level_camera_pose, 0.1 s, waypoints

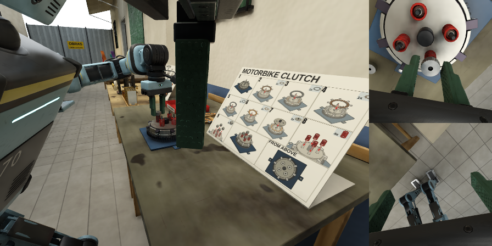R -4 54 60, 0 100 0, -14 0 -99, 110. L -102 209 654, -1 100 -1, -71 -1 -71, 32. Base. Camera 307, 0 36 93, 100 -1 0
R499514265500600500486500401110 L474552413499600499429499429032 B500500500

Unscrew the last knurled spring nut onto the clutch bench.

L474552413499600500404499472032 B499500500
